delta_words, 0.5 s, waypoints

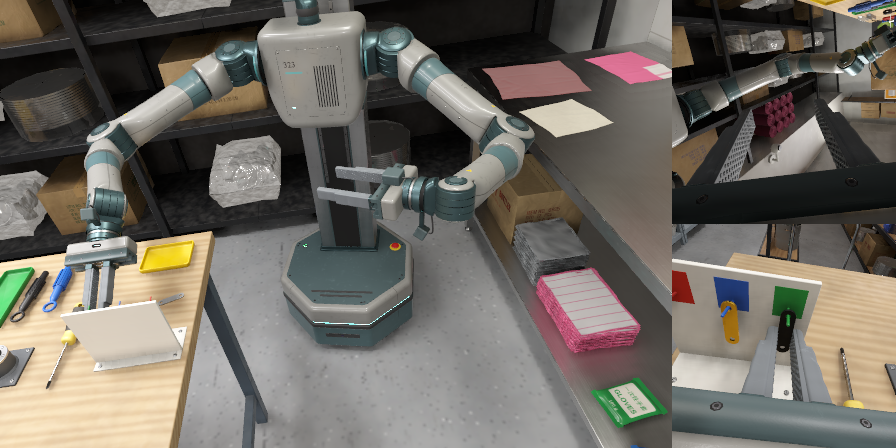R -551 645 568, 8 44 -89, -100 0 -9, 15. L -69 526 792, -89 6 46, -46 0 -89, 70. Base. Camera 736, -7 63 78, 99 12 0

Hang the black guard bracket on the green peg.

R right 1 up 1 near 1 open 17 L right 0 B500500500
